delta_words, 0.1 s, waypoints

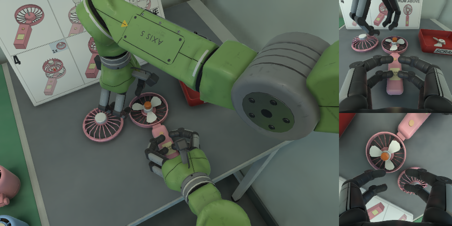R -110 547 380, 0 100 0, -39 0 -92, 37, tips 18 -26 130, 18 27 130, -18 26 130, -18 -26 130. L -11 560 280, -36 44 83, 92 0 40, 8, tips 18 12 131, 18 -12 131, -18 -12 131, -18 12 131. Base. Camera 604, -1 85 53, 100 1 0

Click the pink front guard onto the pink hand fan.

R left 36 up 1 near 17 ccw 28 open 1t500500500i500500500m500499500r500500500 L left 2 down 12 near 2 tipaway 0 close 1t500500500i500500500m500501502r500509506 B500500500
